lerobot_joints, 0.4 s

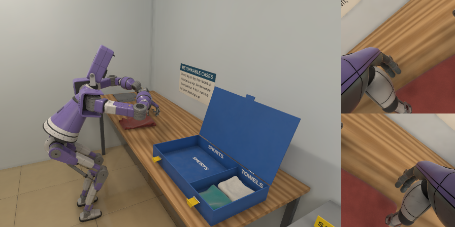R joints 114 35 -74 105 56 -91 68, 565 -84 97, -11 0 -99, 99 -4 -11, 58, tips 15 11 125, 24 86 126, 6 82 126, -11 40 66. L joints 127 39 -90 105 66 -77 66, 571 99 98, -12 0 -99, -99 4 12, 65, tips 15 -6 125, 24 -86 125, 6 -87 125, -10 -41 66. Torso joints 319. Base. Camera -119 -1646 789, 45 81 -37, 89 -46 6
{"right_j1.pos": 114.1, "right_j2.pos": 34.9, "right_j3.pos": -74.5, "right_j4.pos": 105.5, "right_j5.pos": 56.2, "right_j6.pos": -91.2, "right_j7.pos": 68.0, "right_grip.pos": 61, "right_thumb_x.pos": 15.2, "right_thumb_y.pos": 10.6, "right_thumb_z.pos": 124.7, "right_index_x.pos": 23.5, "right_index_y.pos": 85.9, "right_index_z.pos": 125.9, "right_middle_x.pos": 6.4, "right_middle_y.pos": 82.3, "right_middle_z.pos": 125.6, "right_ring_x.pos": -10.6, "right_ring_y.pos": 40.1, "right_ring_z.pos": 65.9, "left_j1.pos": 126.6, "left_j2.pos": 39.4, "left_j3.pos": -90.4, "left_j4.pos": 104.5, "left_j5.pos": 65.6, "left_j6.pos": -77.2, "left_j7.pos": 65.8, "left_grip.pos": 68, "left_thumb_x.pos": 15.1, "left_thumb_y.pos": -6.2, "left_thumb_z.pos": 124.7, "left_index_x.pos": 23.7, "left_index_y.pos": -86.1, "left_index_z.pos": 125.4, "left_middle_x.pos": 6.1, "left_middle_y.pos": -87.1, "left_middle_z.pos": 125.4, "left_ring_x.pos": -10.1, "left_ring_y.pos": -40.7, "left_ring_z.pos": 66.1, "t1.pos": 319.1, "forward.pos": 0.0, "left.pos": 0.0, "turn_left.pos": 0.0}

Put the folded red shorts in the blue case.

{"right_j1.pos": 113.6, "right_j2.pos": 34.1, "right_j3.pos": -76.3, "right_j4.pos": 104.0, "right_j5.pos": 56.2, "right_j6.pos": -90.2, "right_j7.pos": 68.6, "right_grip.pos": 53, "right_thumb_x.pos": 15.3, "right_thumb_y.pos": 17.6, "right_thumb_z.pos": 123.7, "right_index_x.pos": 23.5, "right_index_y.pos": 80.4, "right_index_z.pos": 124.8, "right_middle_x.pos": 6.4, "right_middle_y.pos": 77.1, "right_middle_z.pos": 124.7, "right_ring_x.pos": -9.6, "right_ring_y.pos": 40.1, "right_ring_z.pos": 65.9, "left_j1.pos": 125.3, "left_j2.pos": 38.9, "left_j3.pos": -91.4, "left_j4.pos": 103.1, "left_j5.pos": 65.4, "left_j6.pos": -75.4, "left_j7.pos": 64.8, "left_grip.pos": 57, "left_thumb_x.pos": 15.1, "left_thumb_y.pos": -11.2, "left_thumb_z.pos": 124.7, "left_index_x.pos": 23.7, "left_index_y.pos": -80.0, "left_index_z.pos": 125.5, "left_middle_x.pos": 6.1, "left_middle_y.pos": -80.6, "left_middle_z.pos": 125.5, "left_ring_x.pos": -10.0, "left_ring_y.pos": -40.9, "left_ring_z.pos": 66.3, "t1.pos": 320.0, "forward.pos": 0.0, "left.pos": -0.2, "turn_left.pos": 0.0}
